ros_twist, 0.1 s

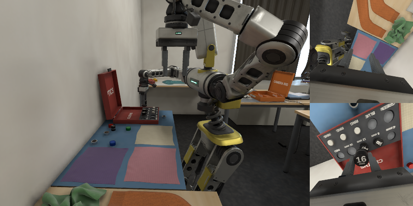R 336 -387 114, 0 0 -100, 35 94 0, 38. L 314 337 412, 0 0 -100, 100 -2 0, 50. Base. Camera 461 841 466, -16 -95 -28, -99 17 0

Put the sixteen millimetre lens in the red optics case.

right_twist: {linear: {x: -0.038, y: -0.110, z: -0.051}, angular: {x: 0.02, y: 0.00, z: -0.03}}
right_gripper: {position: 0.032}
left_twist: {linear: {x: 0.000, y: 0.000, z: 0.000}, angular: {x: 0.00, y: 0.00, z: 0.00}}
left_gripper: {position: 0.050}
cmd_vel: {linear: {x: 0.000, y: 0.000}, angular: {z: 0.00}}
